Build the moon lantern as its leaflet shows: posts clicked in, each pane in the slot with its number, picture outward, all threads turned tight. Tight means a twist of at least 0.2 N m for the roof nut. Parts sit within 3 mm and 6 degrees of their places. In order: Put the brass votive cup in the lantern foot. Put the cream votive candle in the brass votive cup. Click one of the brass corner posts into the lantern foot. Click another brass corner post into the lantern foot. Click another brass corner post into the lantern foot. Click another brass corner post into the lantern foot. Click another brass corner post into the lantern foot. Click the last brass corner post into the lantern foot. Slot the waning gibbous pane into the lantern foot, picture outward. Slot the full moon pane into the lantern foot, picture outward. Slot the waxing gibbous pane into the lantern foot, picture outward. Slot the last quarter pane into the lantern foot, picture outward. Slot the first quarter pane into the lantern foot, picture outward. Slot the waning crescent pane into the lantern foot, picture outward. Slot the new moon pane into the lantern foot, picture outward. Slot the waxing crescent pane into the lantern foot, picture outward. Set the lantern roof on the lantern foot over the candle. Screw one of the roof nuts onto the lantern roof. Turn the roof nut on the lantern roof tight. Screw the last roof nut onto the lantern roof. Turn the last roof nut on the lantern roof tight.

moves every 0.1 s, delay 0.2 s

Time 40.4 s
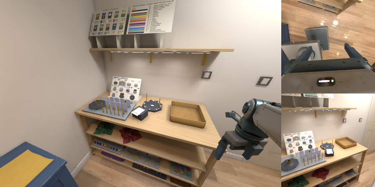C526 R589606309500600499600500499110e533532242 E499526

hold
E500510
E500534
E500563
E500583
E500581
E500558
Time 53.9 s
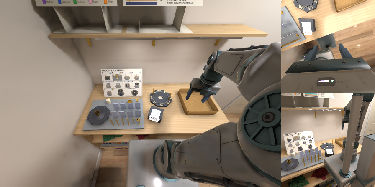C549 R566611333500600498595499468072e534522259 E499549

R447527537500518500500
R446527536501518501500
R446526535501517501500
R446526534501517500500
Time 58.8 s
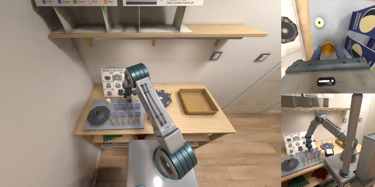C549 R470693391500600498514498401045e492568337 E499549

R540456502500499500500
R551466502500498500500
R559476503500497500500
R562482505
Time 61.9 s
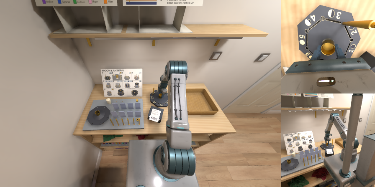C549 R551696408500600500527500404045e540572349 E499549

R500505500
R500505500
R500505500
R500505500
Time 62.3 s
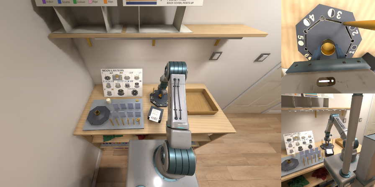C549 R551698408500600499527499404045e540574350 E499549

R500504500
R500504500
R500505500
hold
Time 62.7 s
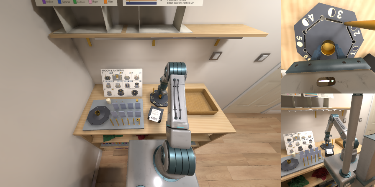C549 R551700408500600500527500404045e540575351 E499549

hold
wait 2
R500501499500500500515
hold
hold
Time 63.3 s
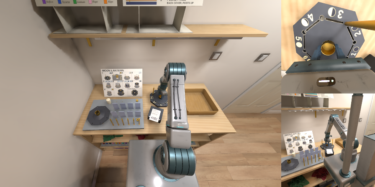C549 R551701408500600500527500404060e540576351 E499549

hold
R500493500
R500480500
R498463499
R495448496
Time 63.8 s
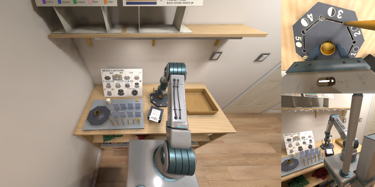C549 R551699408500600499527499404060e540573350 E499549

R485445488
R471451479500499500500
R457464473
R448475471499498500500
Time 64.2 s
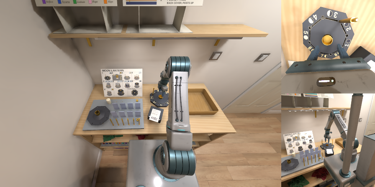C549 R547679405500600500527500404060e535558340 E499549

R442485473499498500504
R438491477499498500500
R436494481500498501500e473491487
R435495484500498501500e473495489
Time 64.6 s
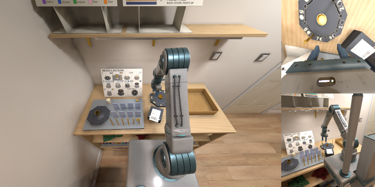C549 R522669393501600500530499405064e523548331 E499549

R435494488500498500500e471499491
R433494491499497500500
R432495493
R433495495500498501500
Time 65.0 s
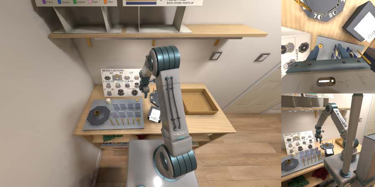C549 R498667389500600500533499406064e511547327 E499549

R433494498500498501500
R434494500500497500500
R434494502
R433494502500498500500
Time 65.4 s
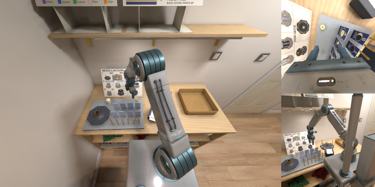C549 R471665388500600499536499407064e498551326 E499549

R433494503500498501500
R434496505500497501500
R436500506
R439508506500498500500
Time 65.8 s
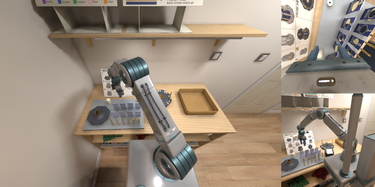C549 R444662390500600498538499408064e484562328 E499549

R449517506500498501500
R463527505500498501500
R479529504
R491526502
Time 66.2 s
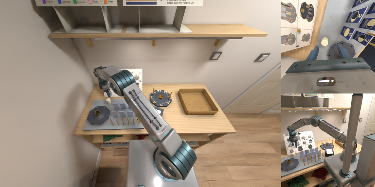C549 R421667393500600498541498409064e473580331 E499549

R497517501
R500508500
hold
hold
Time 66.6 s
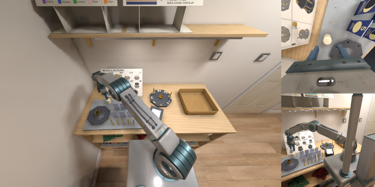C549 R417676394500600498541498409064e470587332 E499549

hold
R501513501501500499500
R502526502502500499500
R501535502
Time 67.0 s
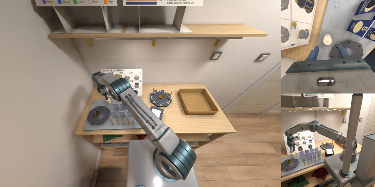C549 R417677394499600498541499409064e470587332 E499549

R501533501
R501528500
R500520500
R500511500
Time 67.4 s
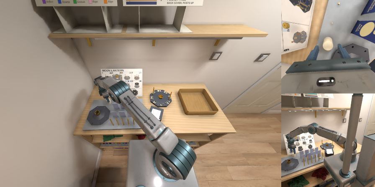C549 R417690394501600499541499409064e468595334 E499549

hold
hold
R500499500500500500460
R500499500500500500460
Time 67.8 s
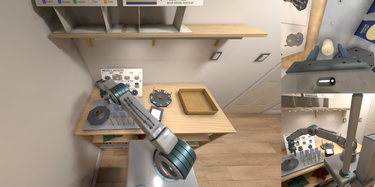C549 R417694394500600500541499409064e468597334 E499549

R500500500500500500460
R500500500500500500490
R500500500500500500490
R500500500500500500490
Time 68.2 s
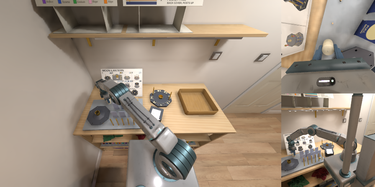C549 R417694395500600500541499409036e468597334 E499549

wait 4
R501484500
R505469500
R521459501501501501500
R541463501500503500500
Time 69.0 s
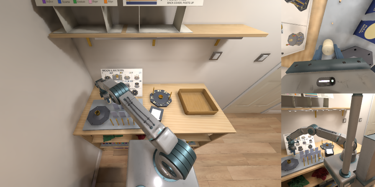C549 R418688394500600500541500409036e469592333 E499549

R558473502499504500500
R566485501499504500500e536456503
R570493501499504500500
R570495502499504500500
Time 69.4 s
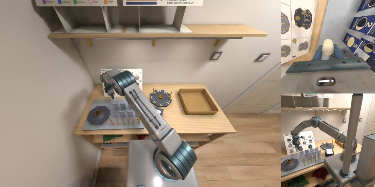C549 R439677394500600500537500407036e481572332 E499549

R570495503499505499500
R569495504500505499500
R569495505500505500500
R569495505500504500500
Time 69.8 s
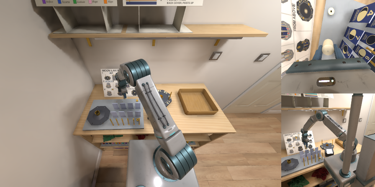C549 R467675394500600500531500405036e495560333 E499549

R569495506499504500500
R569495507499504500500
R569495508499505500500
R569494510500505499500e537494505
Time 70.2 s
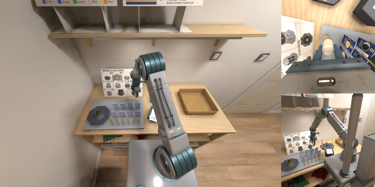C549 R495673396499600499526499403036e510554334 E499549

R568494511500504499500e537497505
R568495513500504500500e535500506
R567498515500504500500e533505508
R565502517500504500500
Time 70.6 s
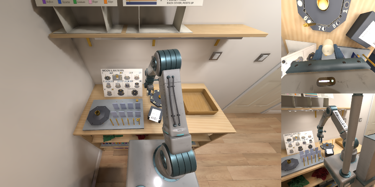C549 R523671400499600499520499402036e524552336 E499549

R558512517499504500500
R548521517500503500500
R531530512500502499500
R516531507
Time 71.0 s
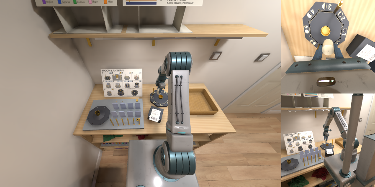C549 R547675406499600498514498401036e537559341 E499549

R505526502
R501518501
R500509500
R500503500
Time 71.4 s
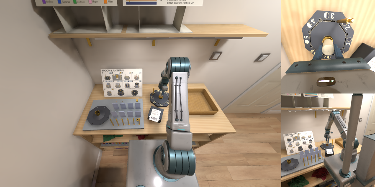C549 R551686408500600498513498401036e539567346 E499549

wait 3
R500500500
R500502500
R500504500
R500505500
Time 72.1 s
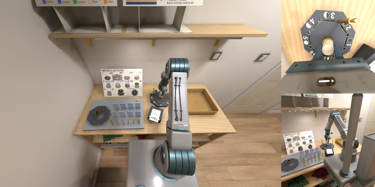C549 R551687408500600499513499401036e539567347 E499549

R499505500
R500505500
R500505500
R500505500
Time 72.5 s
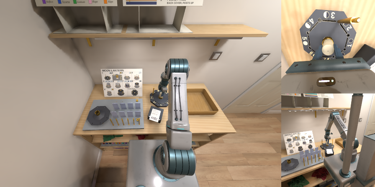C549 R551689408500600498513499401036e539569347 E499549

R500505499
R500505499
R500505499
R500505500
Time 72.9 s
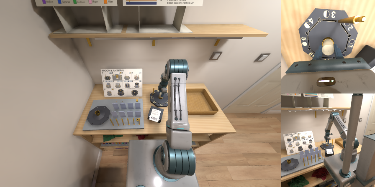C549 R551691408500600499513499401036e539570348 E499549

R500505500
R500505500
R500505500
R500505500
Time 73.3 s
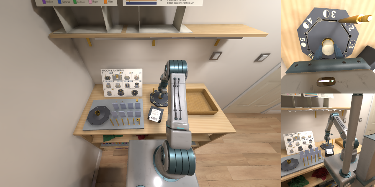C549 R551694408500600499513499401036e539571349 E499549

R500505500
R500505500
R500500500
hold
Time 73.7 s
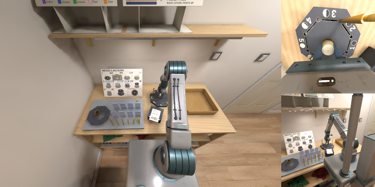C549 R551695408500600499513499401036e539572350 E499549

hold
hold
hold
hold
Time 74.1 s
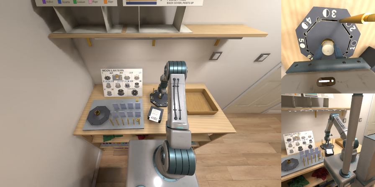C549 R551695408500600499513499401036e539572350 E499549

R500500500500500500518
hold
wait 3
R500489500
R500475499
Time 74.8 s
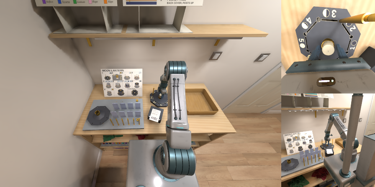C549 R551695408500600499513499401054e539572350 E499549

R494458496
R486447490500499501500
R473447482500497501500
R462455473500496500480
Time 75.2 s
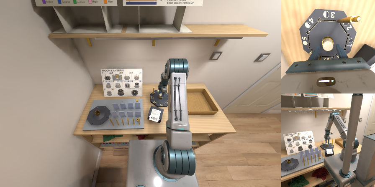C549 R549684407500600499514499401054e537562343 E499549

R452468467500495500500
R446479464499495500500
R444488462499495500500
R443492462500495500500
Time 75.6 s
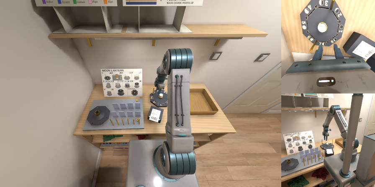C549 R533667396499600500520500402034e528547330 E499549

R443494461500494500500
R443495461500494500500
R443496462500495500500
R443496462499495500500
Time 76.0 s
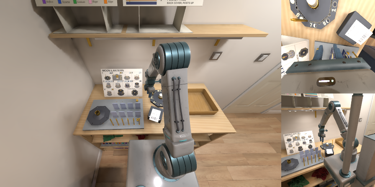C549 R509663381500600500528500404034e517540320 E499549

R443496461499494500500
R443495461500494501500
R443495461500494501500e482495481
R443495461500495500500e482497482
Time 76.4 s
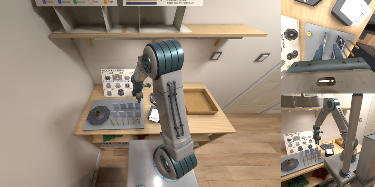C549 R486662366501600499535499406034e507536311 E499549

R443496461500495500500
R443496461500494500500
R444497462500494500500
R446499463500495500500
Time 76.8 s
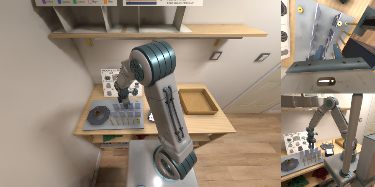C549 R462659350500600500542500409034e499536303 E499549

R454507468500496501500
R464517476500496501500
R479523486
R490523494
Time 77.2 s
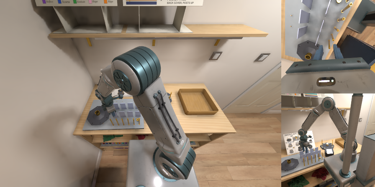C549 R442661337500600500548500412034e488539300 E499549

R497516498
hold
hold
hold
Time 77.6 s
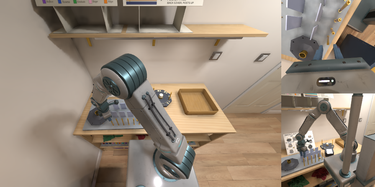C549 R437669334500600500550500413034e484542302 E499549

R502510500
R502521500499499500500
R502528500
R500527501500500500500
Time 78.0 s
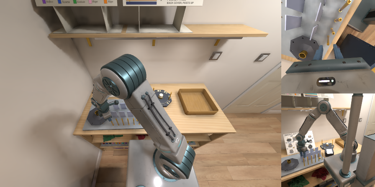C549 R437671334500600500550500413034e482544303 E499549

R500523500
R500517500
R500509500
hold
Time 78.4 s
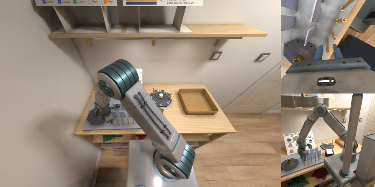C549 R438682334500600499550499413034e477550307 E499549

hold
R501499500500500500466
hold
hold
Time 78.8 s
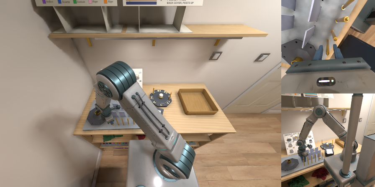C549 R438683334500600499550499413034e477550307 E499549

R500500500
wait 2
R500487500
R500473500
R501455499
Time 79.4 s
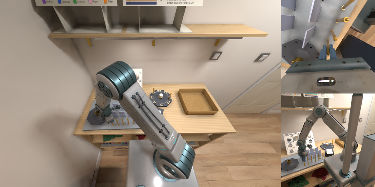C549 R438682334500600499550499413009e478549306 E499549

R502444499
R504437502
R510438506
R525450516
